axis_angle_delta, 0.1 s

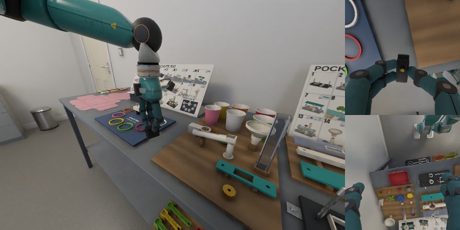R 285 -332 370, 0 0 -100, 0 100 0, 126, tips 0 -75 146, 12 74 147, -12 74 147. L 349 340 91, -1 1 -100, -17 -99 -1, 14, tips 0 16 145, 12 -15 146, -12 -16 146. Base. Head 46 24. Camera 172 66 269, 64 66 -41, 72 -70 0

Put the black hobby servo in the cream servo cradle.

right position: 0.0 0.0 0.0; rotation: -0.54 -0.84 -0.11 0.1; index: 0.0 0.0 0.0; middle: 0.0 0.0 0.0
left position: -0.2 3.8 0.5; rotation: 0.01 0.01 1.00 14.9; gripper: 0.0; thumb: 0.0 -2.4 -1.2; index: 0.0 2.0 -0.9; middle: 0.0 1.9 -0.8
base: 0.0 0.0 0.0
